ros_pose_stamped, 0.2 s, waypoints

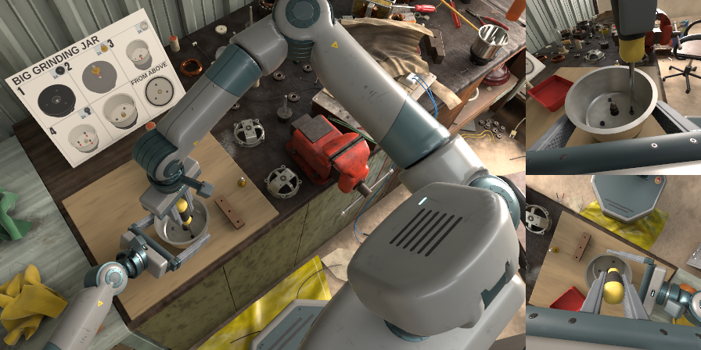R 508 81 212, 2 1 -100, -24 97 0, 29. L 542 74 69, 16 -85 -50, -98 -18 0, 122. Base. Camera 109 201 1080, 35 -33 -88, -68 -73 0
right_pose: {position: {x: 0.5082, y: 0.0813, z: 0.2123}, orientation: {x: -0.120, y: 0.993, z: 0.002, w: 0.009}}
right_gripper: {position: 0.0290}
left_pose: {position: {x: 0.5422, y: 0.0744, z: 0.0690}, orientation: {x: 0.663, y: -0.555, z: 0.386, w: 0.321}}
left_gripper: {position: 0.1217}
base: {forward: 0.0000, left: 0.0000, turn_left: 0.000}

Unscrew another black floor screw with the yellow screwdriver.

right_pose: {position: {x: 0.5080, y: 0.0808, z: 0.2118}, orientation: {x: 0.203, y: 0.979, z: -0.002, w: 0.008}}
right_gripper: {position: 0.0000}
left_pose: {position: {x: 0.5423, y: 0.0744, z: 0.0689}, orientation: {x: 0.663, y: -0.556, z: 0.386, w: 0.321}}
left_gripper: {position: 0.1116}
base: {forward: 0.0001, left: -0.0001, turn_left: 0.000}
